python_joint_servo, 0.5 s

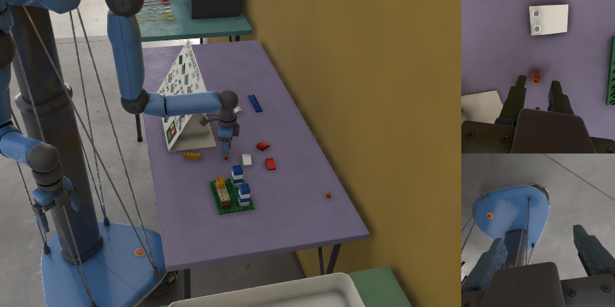R joints 6 -32 143 0 -111 -6, 229 -231 929, 0 0 -100, 0 -100 0, 94. L joints 42 -6 102 0 -96 -12, 318 428 812, 0 0 -100, 50 -87 0, 33. Torso joints 737. Base. Camera 1148 -680 1969, -45 62 -65, 79 62 4
right.servo_j([0.100, -0.556, 2.492, 0.000, -1.937, -0.100])
right.gripper.move(0.094)
left.servo_j([0.729, -0.106, 1.788, 0.001, -1.678, -0.206])
left.gripper.move(0.033)
torso.move(0.737)
base.move(0.000, 0.000, 0.000)

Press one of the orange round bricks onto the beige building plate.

right.servo_j([0.101, -0.556, 2.492, 0.000, -1.936, -0.101])
left.servo_j([0.737, -0.103, 1.696, 0.000, -1.588, -0.215])
